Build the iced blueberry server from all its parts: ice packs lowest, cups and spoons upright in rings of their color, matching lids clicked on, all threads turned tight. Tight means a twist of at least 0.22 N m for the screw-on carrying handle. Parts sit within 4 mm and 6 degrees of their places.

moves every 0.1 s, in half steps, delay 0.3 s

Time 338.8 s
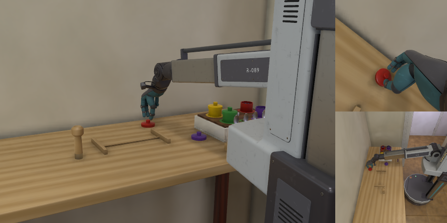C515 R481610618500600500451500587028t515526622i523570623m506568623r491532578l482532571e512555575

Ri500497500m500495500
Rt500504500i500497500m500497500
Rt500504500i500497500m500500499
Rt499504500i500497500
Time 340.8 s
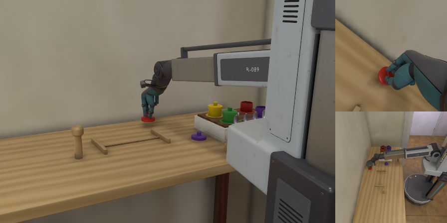C515 R481606618500600500451500587010t515536622i524561622m506562623r492530571l483530562e512551575

R505494499500500500500 B468481500
B458476500
Rr500500497l501500500 B453473500
B453473500
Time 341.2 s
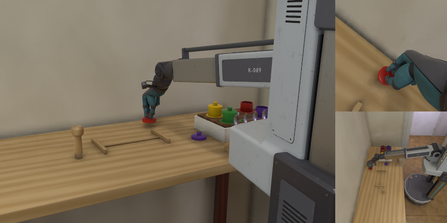C515 R486606614500600500451500587010t515536622i524561622m506562623r492529568l483531559e519551569

R499502502 B457476500
B465480500
B477487500
B490494500
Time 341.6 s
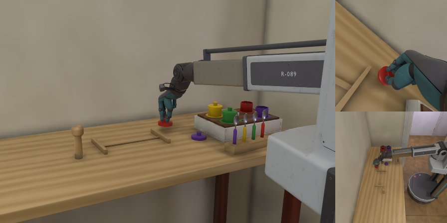C515 R504605598500600500451500587010t515536622i524561623m506562623r492529566l483531558e535551553

hold
hold
hold
hold
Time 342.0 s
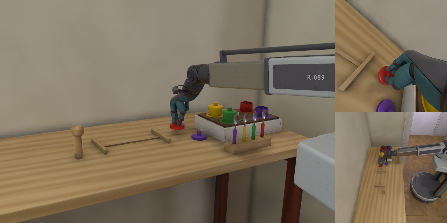C515 R510606592500600500451500587010t515536622i524561623m506562623r492529566l483531558e541551549

hold
hold
hold
R525478512
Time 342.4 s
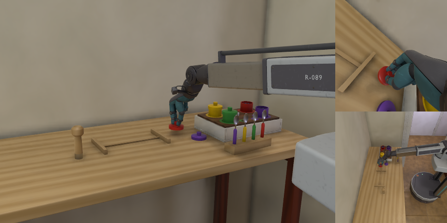C515 R510606592500600500451500587010t515536622i524561623m506562623r492529566l483531558e541551548

R549454524
R562440532
R568436535
R569434536
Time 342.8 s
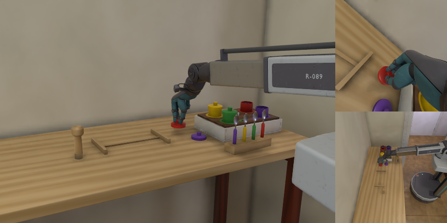C515 R515601594500600500452500587010t515536622i524561623m506562623r492529566l483531558e545547550

R572438535
R576444537
R577450538
R582464541
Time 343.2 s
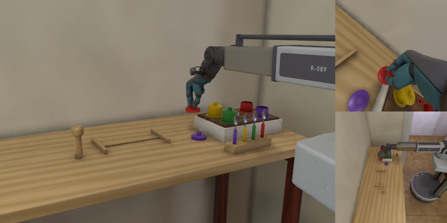C515 R530587602500600500451500587010t515536622i524561623m506562623r492529566l483531558e558535557

R587478546
R591490546
R591496546
R591500546
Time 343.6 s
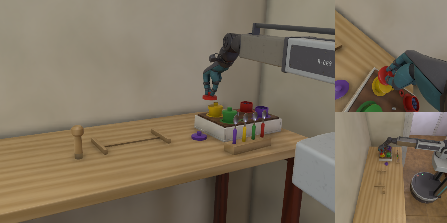C515 R548578611500600500451500587010t515536622i524561623m506562623r492529566l483531558e573528565

R591502546t502507497i499497499m500497499
R589502545
R586502543
R575504539
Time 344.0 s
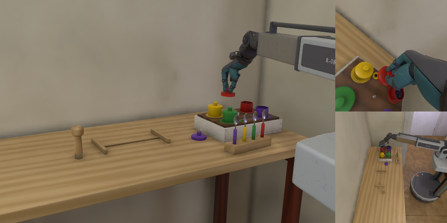C515 R568578621499600500451500587010t515537622i524561623m506562623r492529566l483531558e590528574

R561504531
R534502517
Rt500506498
R500500500501500498500t500504499m500498499r499500500l500500502
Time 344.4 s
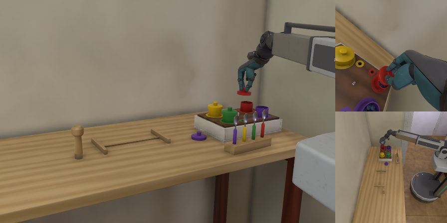C515 R584579629499600500451500587010t516537621i524562622m506562623r492529566l483531558e604528582

Rr499500501l500500503
Rl500500504
Rm500498500r500500501
hold
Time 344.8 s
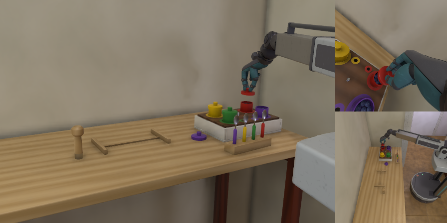C515 R585579630500600500451500587010t516536621i524561622m506562622r492529567l483531559e605528583

hold
hold
hold
R498500499
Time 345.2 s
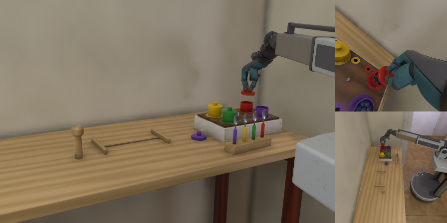C515 R585579630500600500451500587010t516536622i524561622m506562623r492529569l483530561e605528583

hold
hold
hold
R500522500
R499544497
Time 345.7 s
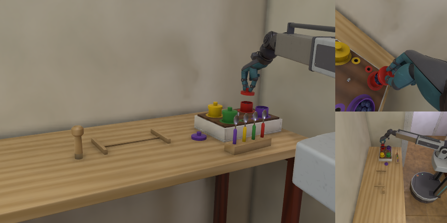C515 R585579630500600500451500587010t516536622i524561622m506562623r492529569l483530561e605528582

R498550499
R500542500
R500524500
R501510498t500507498i499497500
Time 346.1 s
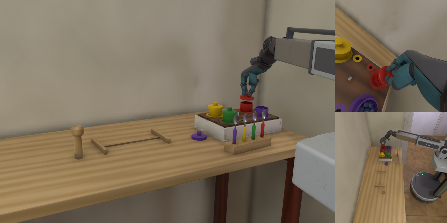C515 R585586629500600500451500587010t516536622i524561622m506562623r492529569l483530561e604535582

Rt500509497
Rr500500498l501501500
R502506501t500510497i499497499r500500497l501501499
R502496501
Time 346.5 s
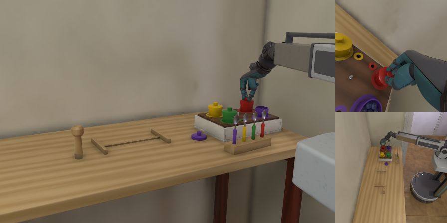C515 R585589629500600501451499587011t516535622i524561623m506561622r492529569l483530561e604537582

R502482501t500509497r500500497l501500499
R502472501i499495499m500498499r500500497
R502468501
R502468501
